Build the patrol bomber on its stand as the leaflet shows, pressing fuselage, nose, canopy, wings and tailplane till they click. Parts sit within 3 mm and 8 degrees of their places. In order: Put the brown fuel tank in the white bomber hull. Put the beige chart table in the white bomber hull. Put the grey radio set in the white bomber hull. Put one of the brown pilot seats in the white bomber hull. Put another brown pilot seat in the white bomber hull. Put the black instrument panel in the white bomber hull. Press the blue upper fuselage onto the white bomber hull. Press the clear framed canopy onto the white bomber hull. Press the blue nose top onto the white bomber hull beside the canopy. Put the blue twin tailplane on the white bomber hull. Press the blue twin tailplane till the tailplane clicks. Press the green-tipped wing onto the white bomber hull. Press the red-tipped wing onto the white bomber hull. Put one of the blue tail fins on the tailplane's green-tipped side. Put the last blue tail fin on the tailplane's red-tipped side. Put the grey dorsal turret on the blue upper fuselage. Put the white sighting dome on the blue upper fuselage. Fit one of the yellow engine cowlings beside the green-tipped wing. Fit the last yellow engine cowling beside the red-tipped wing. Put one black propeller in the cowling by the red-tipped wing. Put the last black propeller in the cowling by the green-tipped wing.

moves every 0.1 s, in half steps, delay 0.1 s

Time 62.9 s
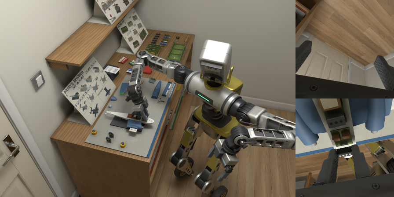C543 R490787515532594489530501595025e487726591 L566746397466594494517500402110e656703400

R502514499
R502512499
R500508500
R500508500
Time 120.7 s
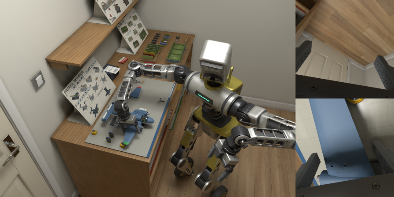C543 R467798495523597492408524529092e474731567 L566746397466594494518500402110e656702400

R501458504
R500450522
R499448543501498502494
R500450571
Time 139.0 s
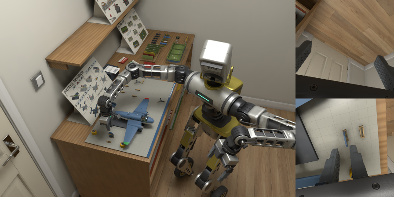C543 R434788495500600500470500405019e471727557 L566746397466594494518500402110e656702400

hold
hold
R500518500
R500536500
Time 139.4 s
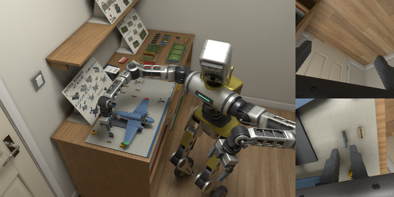C543 R434789495500600500470500405019e471727557 L566746397466594494518500402110e656702400

R500546500
R498548501
R500542500
R500532500
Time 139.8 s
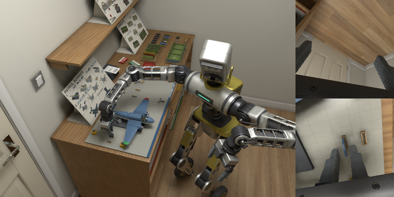C543 R434799495500600500470500405019e471730556 L566746397466594494518500402110e656702400

R500518500
hold
R500500500
hold
R500498500500500500481
hold
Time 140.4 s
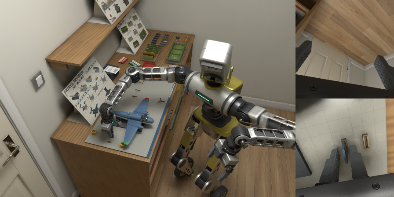C543 R434802495500600500470500405019e471732555 L566746397466594494518500402110e656702400

R500500500
hold
R500500500
R500492500
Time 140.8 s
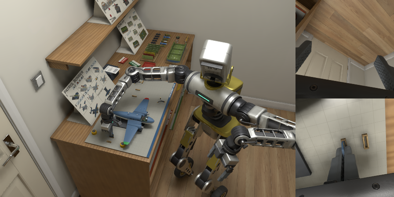C543 R434802495500600500470500405002e471732555 L566746397466594494518500402110e656702400

R500480504
R500460522
R500446545
R500440571
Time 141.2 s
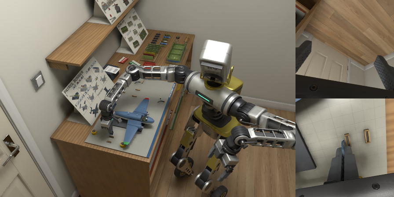C543 R434796498500600500470500405002e471730558 L566746397466594494518500402110e656702400

R500440594
R498440606
R499442610
R499458614
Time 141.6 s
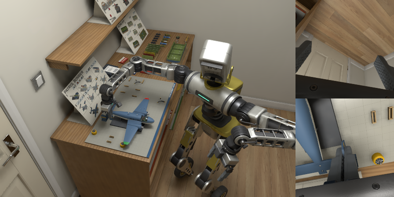C543 R434783518500600500470499405002e476726574 L566746397466594494518500402110e656702400

R500476616
R499492614
R501500607
R499504582
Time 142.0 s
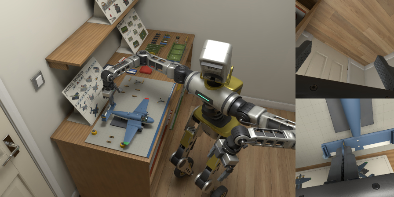C543 R434778543500600499470500405002e486725590 L566746397466594494518500402110e656702400

R499506554
R499508526
R499510509
R500508500
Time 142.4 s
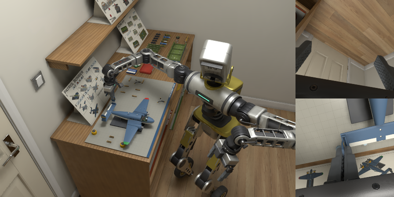C543 R434779553500600500470500405002e492725596 L566746397466594494518500402110e656702400

R499506498
hold
R500500500
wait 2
R500504500
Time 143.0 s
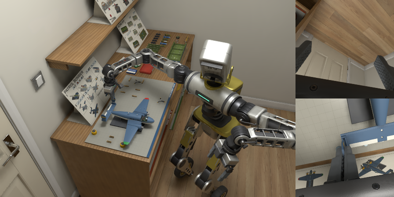C543 R434780553500600500470500405002e492725596 L566746397466594494518500402110e656702400

R500508500
R500510500
R500510500
R500508500
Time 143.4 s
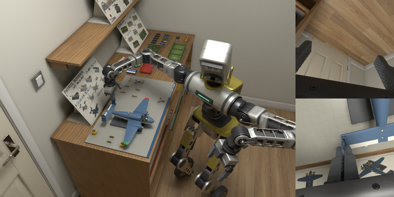C543 R434782553500600500470500405002e492726596 L566746397466594494518500402110e656702400

R500508500
R500508500
R500510500
R500510500
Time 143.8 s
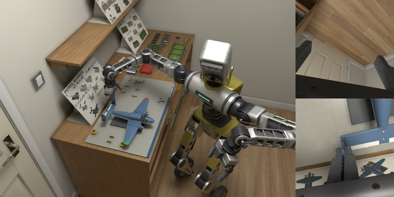C543 R434783553500600500470500405002e492726596 L566746397466594494518500402110e656702400

R500508500
R500504500
hold
hold
R500500500
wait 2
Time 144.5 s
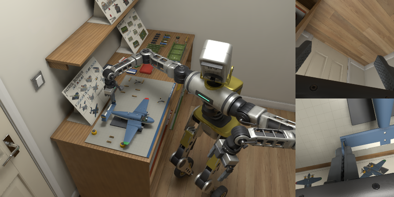C543 R434784553500600500470500405002e492726596 L566746397466594494518500402110e656702400

hold
R500500500500500500513
hold
hold
hold
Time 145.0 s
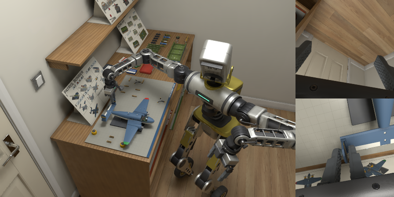C543 R434784553500600500470500405015e492726596 L566746397466594494518500402110e656702400

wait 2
R500476500
R500454500500504500500
R498452505499524496500
R494466511496548491522
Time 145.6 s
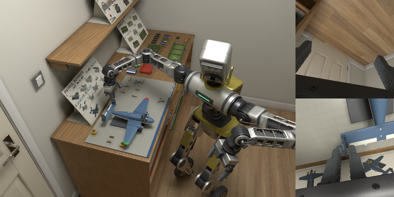C543 R434778553500600500467500406015e492725596 L566746397466594494518500402110e656702400

R489482515491572488500
R488496518489590487500
R486502520486598486500
R484506519483598489500
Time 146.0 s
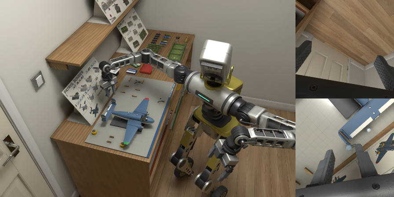C543 R432775557507599491421500439037e491725596 L566746397466594494518500402110e656702400

R481508518483598494500
R481506518481598496500
R481506518481594501500
R481506518482586505500
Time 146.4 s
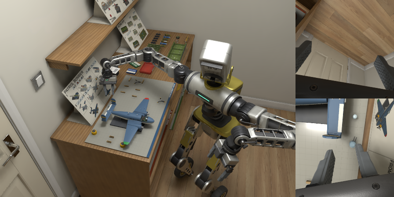C543 R428776561498597474400500508037e495725600 L566746397466594494518500402110e656702400

R484506515489566504500e528504521 Le500500500
R489502511493546503500
R493500505494524502500
hold
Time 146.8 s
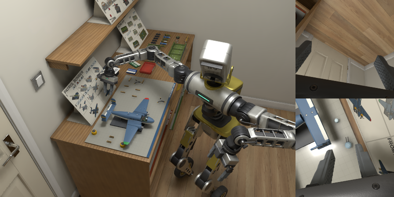C543 R425777563483594471414500551037e501725604 L566746397466594494518500402110e656702400

hold
hold
R500518500
R500538500
R498548501
